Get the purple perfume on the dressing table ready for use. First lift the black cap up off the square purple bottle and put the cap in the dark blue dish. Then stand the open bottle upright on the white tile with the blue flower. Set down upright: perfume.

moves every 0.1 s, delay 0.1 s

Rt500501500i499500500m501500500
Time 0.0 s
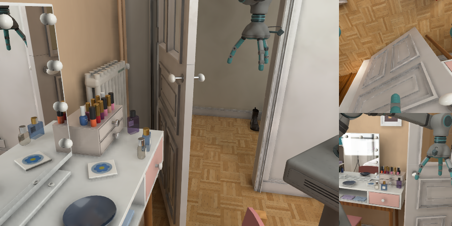C522 R597558560500600500419500442185t500394679i591553679m409553679e633477460

R498500496t500512500i490494500m510494500
R494501489
R489502480501501501500t500510499i491495499m509495499
R483503470501502501500t500507499i491495499m509495499
R479503463501503501500t500506500i490494500m510494500
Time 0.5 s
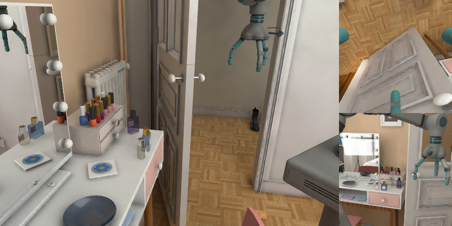C522 R593558554499600501418500443164t500408679i579546679m421546679e634476456

R477504458502503501500t500506500i490494500m510494500
R476505456502503502500t500506500i489494500m511494500
R475505456501504502500t500507500i490494500m510494500
R475505456501504502500t500508500i490494500m510494500
R474504457502504502500t500509500i490494500m511494500
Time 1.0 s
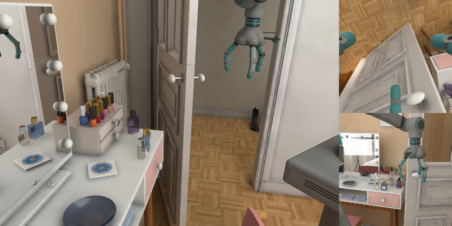C522 R580561530497600505414500448131t500419679i563536679m437536679e640471440

R472504459502504503500t500509500i490494500m510494500
R469505460502504503500t500509500i490494500m510494500
R466506462501504503500t500509500i490494500m510494500
R464506465501504503500t500510500i490494500m510494500
R461506469502504502500t500512500i489494500m510494500
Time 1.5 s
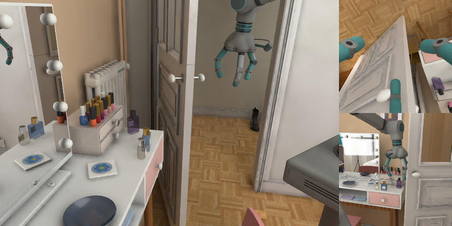C522 R563564507493599510410498456098t500434679i548527679m453527679e646470431

R459506472502504502500t500512500i489494500m511494500
R456506476502504503500t500512500i489494500m511494500
R454506481502505504500t500512500i489494500m511494500
R452507486502505503500t500512500i489494500m511494500
R451506490502504503500t500512500i490494500m510494500
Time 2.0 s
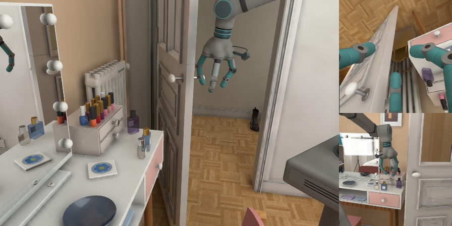C522 R539568494491598515407497464060t500453679i531518679m469518679e638471432

R450506494502504503500t500512500i495497500m505497500
R450505499502504503500t500512500i496497500m504498500
R450506503503504503500t500506500i498499499m502499499
R450505507503504503500t500506497i489493495m511493495
R451505510502504503500t500505500i499500500m501499500
